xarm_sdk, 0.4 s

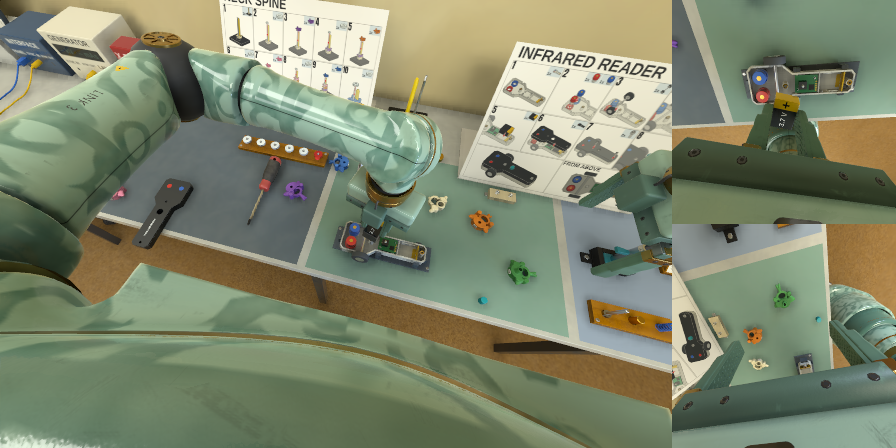R 381 -328 1005, 0 0 -100, -100 1 0, 110. L 352 -2 922, 0 1 -100, -30 -95 -1, 29. Base. Camera 124 15 1362, 43 11 -89, 25 -97 0
right.set_servo_cartesian([380.7, -328.4, 1005.0, 179.7, -0.2, -90.5])
right.set_gripper_position(850)
left.set_servo_cartesian([352.0, -2.1, 921.6, -179.5, 0.1, -17.7])
left.set_gripper_position(223)
base.move(0.0, 0.0, 0.0)

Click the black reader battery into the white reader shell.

right.set_servo_cartesian([380.6, -328.2, 1005.0, 179.8, -0.2, -90.5])
left.set_servo_cartesian([358.9, -69.9, 918.0, -179.5, -0.3, -69.1])
left.set_gripper_position(145)
